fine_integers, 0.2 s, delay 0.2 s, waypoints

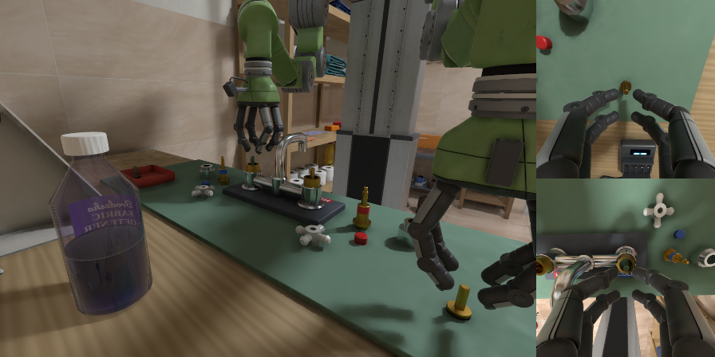R 470 -74 122, 0 0 -100, -1 -100 0, 18, tips 18 -17 147, 18 17 146, -18 17 147, -18 -16 147. L 626 341 66, 0 0 -100, 1 100 0, 18, tips 19 17 146, 18 -17 147, -18 -17 146, -18 16 146. Base. Camera 911 328 228, -73 -62 -30, -65 76 0
47038,-7412,12173,31399,-162,53,1815,1839,-1713,14682,1842,1701,14643,-1842,1673,14654,-1842,-1638,14667,62632,34053,6626,-176,-31402,21,1783,1886,1706,14620,1842,-1677,14663,-1842,-1661,14627,-1842,1637,14626,0,0,0

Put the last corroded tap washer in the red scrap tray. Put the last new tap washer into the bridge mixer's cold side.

47053,-7359,12167,31399,-161,49,1764,1839,-1710,14686,1842,1660,14721,-1842,1613,14668,-1842,-1669,14677,62585,33913,6579,-209,-31445,14,1772,1890,1623,14608,1842,-1648,14690,-1842,-1671,14623,-1842,1675,14599,4,-12,1
